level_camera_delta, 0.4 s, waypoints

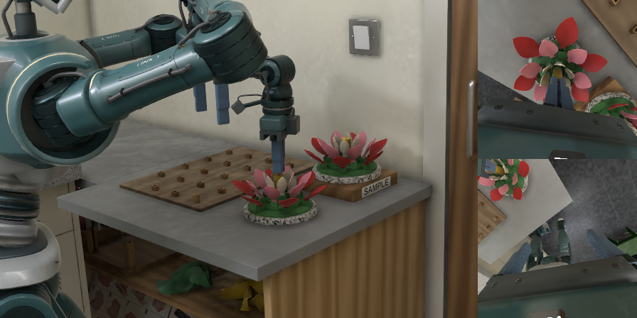R -69 324 1418, 0 100 0, 36 0 -93, 110. L 56 505 1637, -3 100 1, 33 0 94, 3. Base. Camera 1472, -2 28 96, 100 6 0

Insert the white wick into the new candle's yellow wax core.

R500500500 L500497500500500500509 B500500500
